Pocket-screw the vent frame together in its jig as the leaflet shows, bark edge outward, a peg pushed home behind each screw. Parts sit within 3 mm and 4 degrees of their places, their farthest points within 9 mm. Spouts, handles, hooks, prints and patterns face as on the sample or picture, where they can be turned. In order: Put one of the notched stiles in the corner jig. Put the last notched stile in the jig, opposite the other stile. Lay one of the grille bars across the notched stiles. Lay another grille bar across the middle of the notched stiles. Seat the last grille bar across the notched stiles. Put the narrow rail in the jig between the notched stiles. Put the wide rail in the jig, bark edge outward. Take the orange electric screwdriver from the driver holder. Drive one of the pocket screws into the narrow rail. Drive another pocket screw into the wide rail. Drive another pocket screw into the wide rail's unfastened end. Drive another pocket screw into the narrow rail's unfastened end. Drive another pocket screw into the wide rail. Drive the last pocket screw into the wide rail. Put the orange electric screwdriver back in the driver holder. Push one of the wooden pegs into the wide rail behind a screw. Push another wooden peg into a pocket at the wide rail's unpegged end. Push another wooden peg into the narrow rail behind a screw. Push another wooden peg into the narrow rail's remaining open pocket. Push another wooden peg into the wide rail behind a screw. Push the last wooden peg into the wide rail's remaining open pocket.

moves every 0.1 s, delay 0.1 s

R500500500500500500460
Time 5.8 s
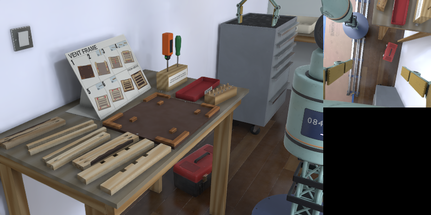C524 R631585729500600500416500554176e650420645

R495500492500500500460
R487500481500501500460
R479500468500501500460
R473501459500501500460
R471501455500501500460
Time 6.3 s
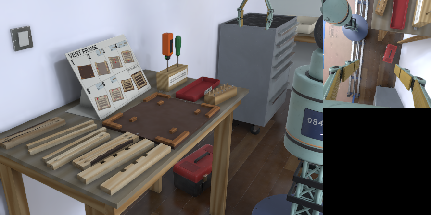C524 R623586717500600501417500555121e647417637

R471501453499501500460
R472502452499501501460
R473502452499501501463
R473502452
R473502452
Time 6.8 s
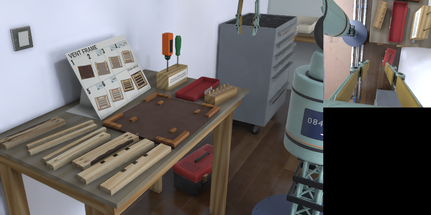C524 R607587691501600502418500557056e641411622

R473502451
R474502451497501502500
R473502452
R472501453
R471501453
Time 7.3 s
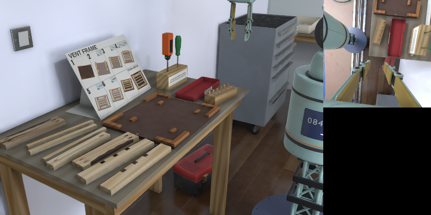C524 R593588665501600502418500558056e636408609

R471501453
R471501453498501501500
R470501453
R470501453497500502500
R470500453
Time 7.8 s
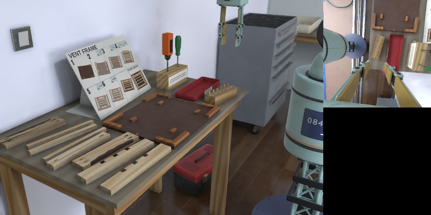C524 R577588640502600503419500558056e630407597

R470500454
R469500453
R470500453
R471500453
R471501452
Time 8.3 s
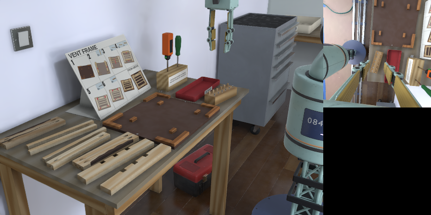C524 R559588613501600503419499558056e623407587

R471502451
R472502451
R472502452
R472502452
R472502451
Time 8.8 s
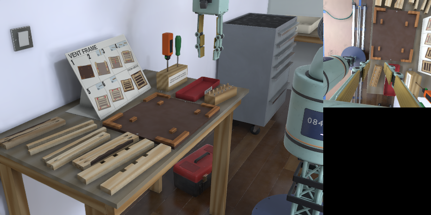C524 R546589589501600503419499558056e614410577

R472502452
R471502452
R471501452497501501500
R470501452
R469502453
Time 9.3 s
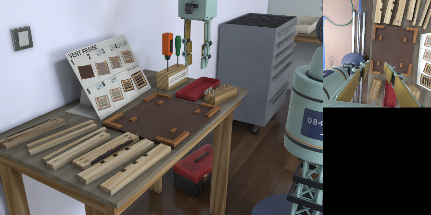C524 R530590563501600503419499559056e604413566

R470502453
R469501453
R469501453
R468501454
R468501454
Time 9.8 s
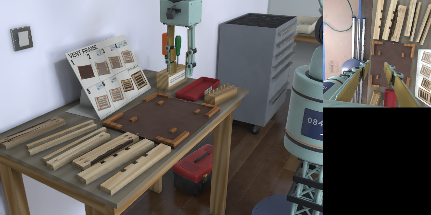C524 R512590536501600502419500559056e592420554

R468500454
R468501453
R469501453
R469501453
R470501452
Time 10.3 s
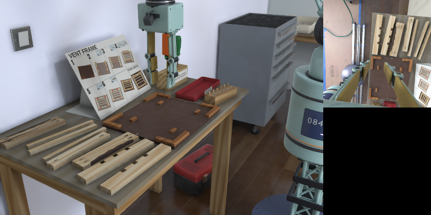C524 R497590513501600502419500559056e581428540

R471501452
R472501452
R473501452
R476502457
R481503465
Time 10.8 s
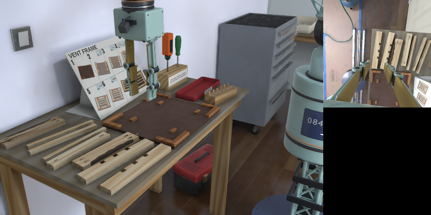C524 R482591486501600502419500559056e571439527

R487503478
R494502490
hold
hold
hold
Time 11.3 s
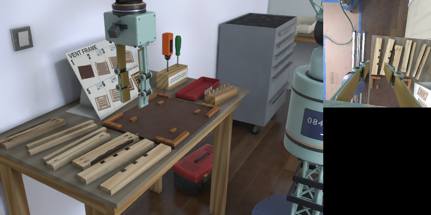C524 R480592482500600501419500559056e569442524

hold
hold
hold
R500504500e500504500
R500510500e500509500
R500516500e500516500
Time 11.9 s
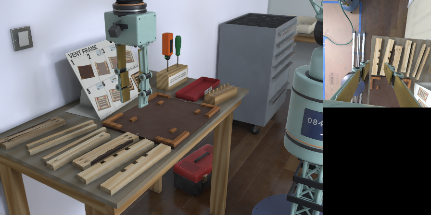C524 R480593482500600500419500559056e569443524

R500520500e500520500
R500525500e499523500
R499526500e498523499
R500523500e499521500
R500520500e500520500
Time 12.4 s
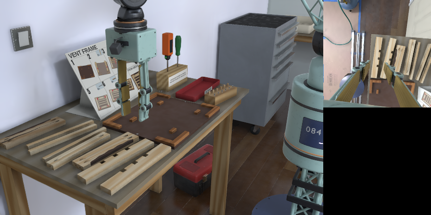C524 R480605482500600500419500559056e568455524

R500520500e501520500
R500521500e500520500
R501520500e501519500
R500520500e501519500
R500518500e501519500
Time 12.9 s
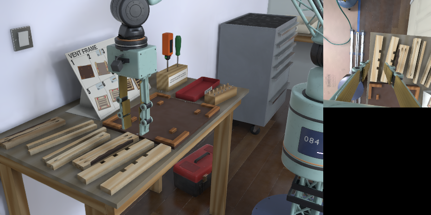C524 R480616482500600500419500559056e568466523

R500518500e501519501
R500519500e500520500
R500521500e500520500
R500521500e500520500
R500519500e501520500
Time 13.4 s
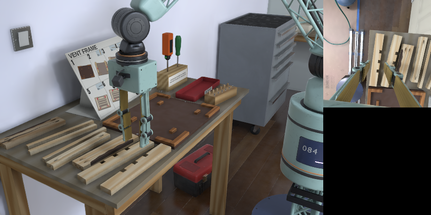C524 R480627482500600500419500559056e568477524

R500517500e502520501
R500513500e503517501
R500507500e502510501
hold
hold
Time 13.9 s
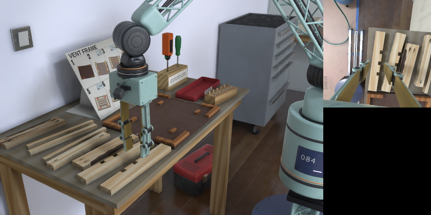C524 R480634482500600500419500559056e569484524

hold
hold
hold
R501511500
R502521501
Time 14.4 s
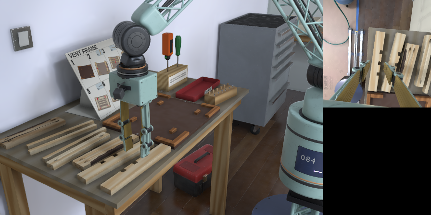C524 R480635483500600500419500559056e569484524

R503526501
R503523501
R502522500
R500519500
R500511500
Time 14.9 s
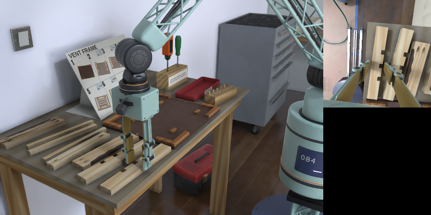C524 R481648483500600500419500559056e564489521

R500505501
hold
R500500500
hold
R500500500500500500468
hold
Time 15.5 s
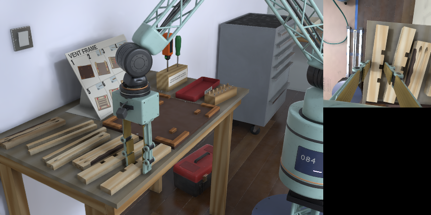C524 R481649483500600500419500559056e564489521

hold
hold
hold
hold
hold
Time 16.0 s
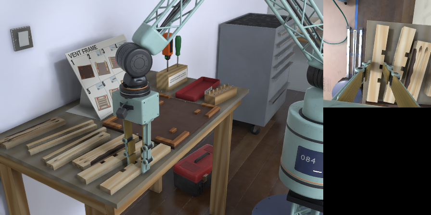C524 R481649483500600500419500559043e564489521

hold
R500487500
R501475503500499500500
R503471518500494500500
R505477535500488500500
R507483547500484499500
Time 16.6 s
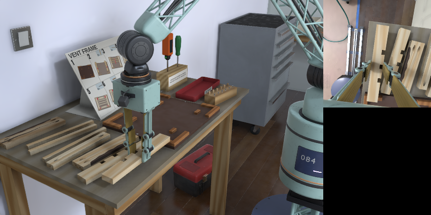C524 R482639490499600500414499551044e569483528

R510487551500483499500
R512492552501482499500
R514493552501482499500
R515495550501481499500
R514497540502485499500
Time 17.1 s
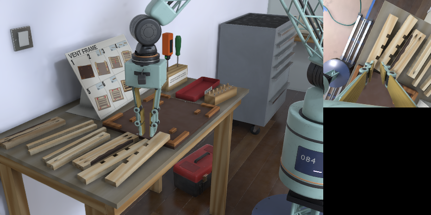C524 R490633521499600498401500516024e577473544

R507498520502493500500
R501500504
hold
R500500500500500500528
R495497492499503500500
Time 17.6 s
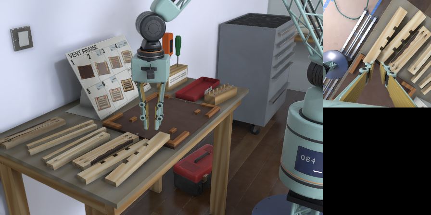C524 R491633523499600499401499513024e578471547

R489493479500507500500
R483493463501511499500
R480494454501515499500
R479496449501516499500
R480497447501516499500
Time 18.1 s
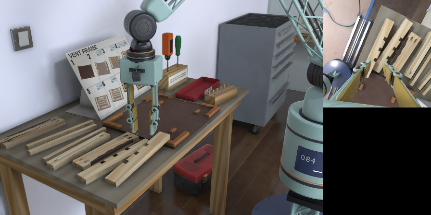C524 R482630504501600501406501534052e573477536

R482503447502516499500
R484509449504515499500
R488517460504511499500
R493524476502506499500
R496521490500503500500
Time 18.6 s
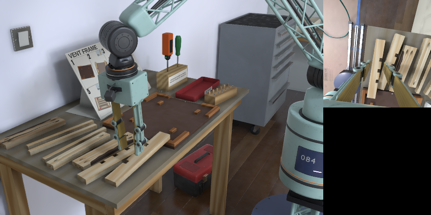C524 R475636481505600508416500555052e562492519

R499510497499501501500
hold
R500500501
hold
hold
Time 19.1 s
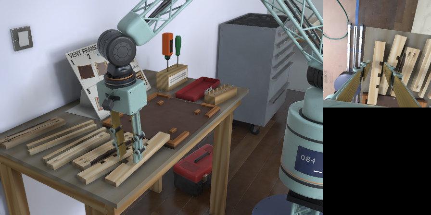C524 R475638481505600507417500555052e562493519

hold
R500509500
R500517500
R500521500
R500517500
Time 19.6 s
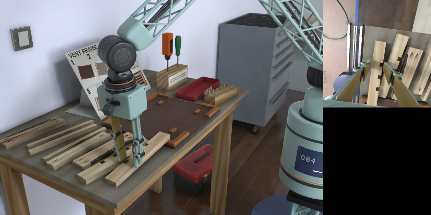C524 R475644481505600507417500555052e560495518

R500510500
R500504500
hold
R500500500500500500472
R500500500
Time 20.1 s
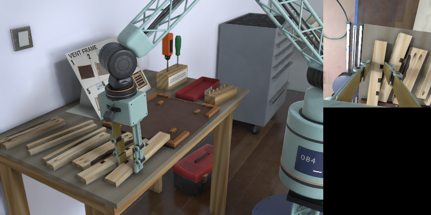C524 R475647481505600507417500555052e559496517

hold
hold
hold
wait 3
R500488500
R501475503500499500500
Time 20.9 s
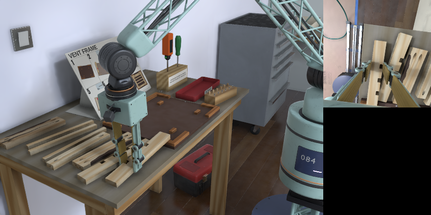C524 R475647481505600507417500555043e559495518

R505470518500494500500
R510476534499488499500
R515484544498485498500
R518488548499483497500
R520492549500483497500
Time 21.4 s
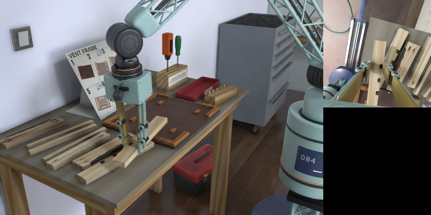C524 R480634496503600505408501538043e568482530

R522494549500483498500
R524495548500482498500
R526496547500482498500
R527497546501483498500
R528497546500483498500
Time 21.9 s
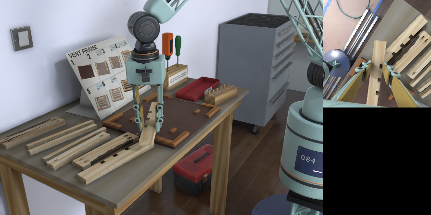C524 R493632522503600503400503505043e579471546

R527498546500482499500
R525499547499482500500
R522500548500483500500
R520500550500483500500
R519501550501483500500
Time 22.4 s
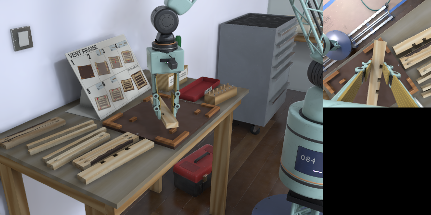C524 R506631548501600500404501472043e589463561

R518501551501483500500
R519501550502483499500
R521501549502483499500
R523502548502482500500
R524503548502482500500
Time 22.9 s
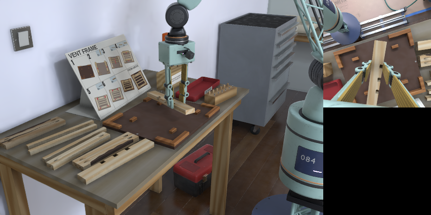C524 R517632575500600498419499441043e597459574

R526504546502482499500
R527505544503483499500
R526508538503485499500
R522511531502487500500
R513515518502492499500
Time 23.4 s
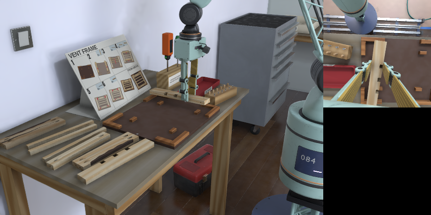C524 R531635598499600498442498419043e602457585

R505516507
R500512500
R499505499
hold
hold
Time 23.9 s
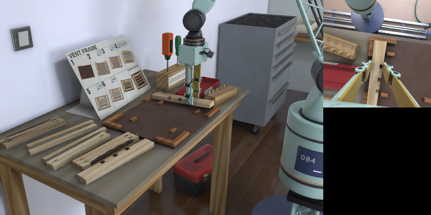C524 R534641601500600500445500416043e598459586

hold
hold
hold
R501500501501499502500
R501499501502499503500
R502498500502500504500
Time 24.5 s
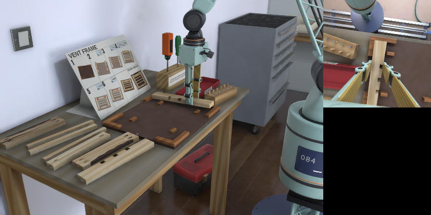C524 R534641601499600501446500416043e600458585

R501499500502500503500
R501500500502500502500
R501500500
hold
hold
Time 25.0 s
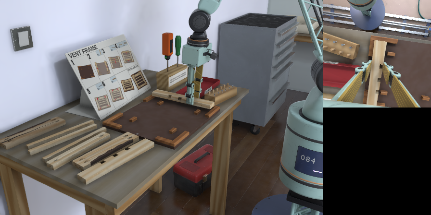C524 R535641601495600504446500416043e602457584

hold
hold
hold
R499503499
R499507499
R499508499
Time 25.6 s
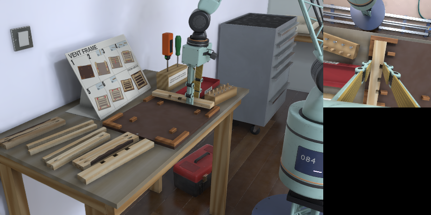C524 R534642601495600503446500416043e600458584

R500507500
R501506501
R501506502
R501503501
R501501501
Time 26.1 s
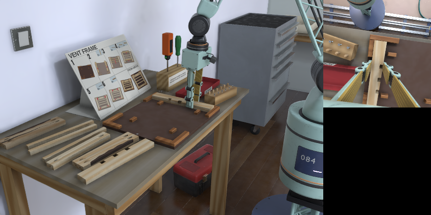C524 R534646601495600503446500416043e597459585

R501501501
hold
hold
hold
R501500502501500500510
